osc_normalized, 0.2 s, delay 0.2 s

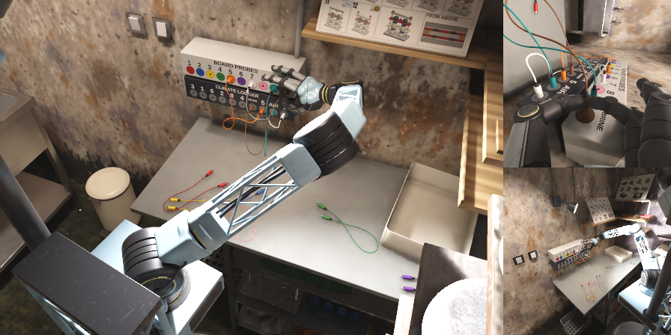R 846 78 352, 2 93 -37, -8 37 93, 5, tips 0 -17 157, 30 95 176, 0 11 159, -30 94 176. Base. Camera -249 -486 1239, 59 37 -72, 52 -85 -2

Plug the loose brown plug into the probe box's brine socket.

[0.020, -0.001, 0.004, 0.000, 0.000, 0.000, 1.00, 0.000, 0.000, 0.000, 0.000, 0.000, 0.000, 0.000, 0.000, 0.000, 0.000, 0.000, 0.000, 0.000, 0.000, 0.000]
